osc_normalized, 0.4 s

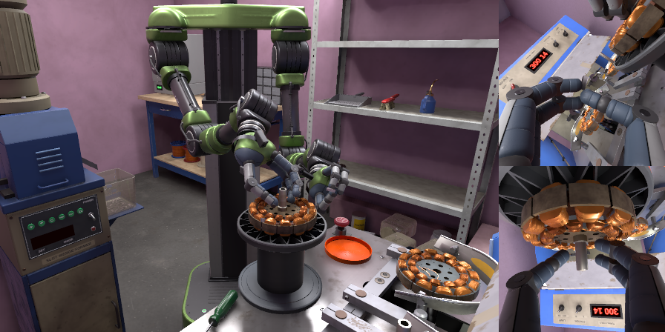R 794 117 202, 65 44 -61, -56 83 0, 33, tips 0 -25 146, 12 25 147, -12 25 147. L 724 242 179, 97 2 23, 22 -42 -88, 0, tips 0 7 128, 12 -8 132, -12 -4 129. Camera 1413 36 480, -94 3 -33, 3 100 0

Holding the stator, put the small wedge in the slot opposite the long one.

[0.000, 0.000, 0.000, 0.000, 0.000, 0.000, 0.47, 0.000, 0.000, 0.000, 0.000, 0.000, 0.000, 0.000, 0.000, 0.000, -0.029, -0.079, 0.053, 0.400, -0.164, -0.097, 1.00, 0.000, 0.000, 0.000, 0.000, 0.000, 0.000, 0.000, 0.000, 0.000]
